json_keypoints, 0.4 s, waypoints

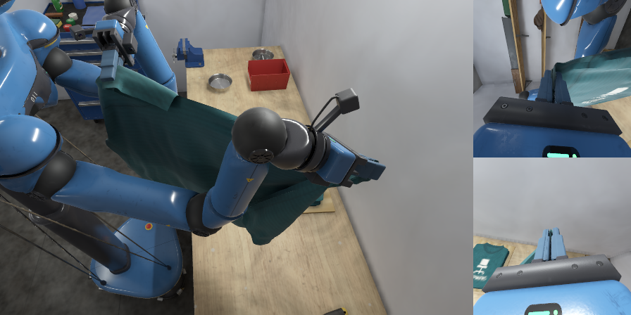R 660 -518 1620, 86 -28 -43, -8 -90 42, 7. L 273 -128 1619, -28 -94 -20, 17 16 -97, 8. Base. Camera 347 -662 1991, 23 54 -81, 93 -36 3
{"right": {"points": [556.6, -484.2, 1671.2, 661.0, -505.7, 1614.5, 658.8, -529.6, 1625.7]}, "left": {"points": [307.3, -15.4, 1643.8, 275.7, -125.6, 1605.7, 271.0, -130.2, 1633.2]}, "base": [0.0, 0.0, 0.000]}

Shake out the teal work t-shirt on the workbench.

{"right": {"points": [581.3, -460.6, 1630.4, 685.8, -482.6, 1574.1, 683.6, -506.0, 1585.1]}, "left": {"points": [334.5, 5.4, 1602.9, 302.8, -105.0, 1565.7, 298.3, -109.3, 1591.6]}, "base": [0.1, 0.0, 0.001]}
